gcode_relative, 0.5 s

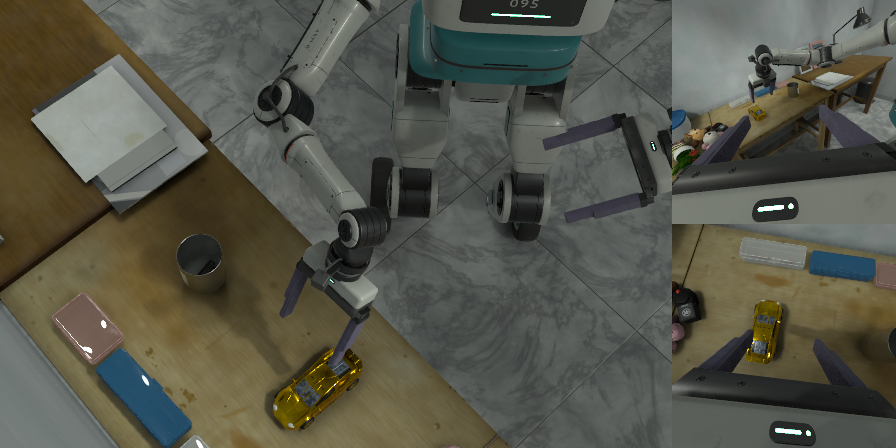R 643 -330 124, 37 -30 -88, -68 -73 -4, 112. L 416 73 301, 20 -93 -30, -98 -21 -1, 128. Camera 1215 -263 1732, -44 -2 -90, -5 100 0

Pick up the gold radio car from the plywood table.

T1 G91 G1 X38.4 Y30.2 Z-10.0 A1.2 B5.3 C-2.2 S112.0
T2 G91 G1 X0.0 Y-0.1 Z0.0
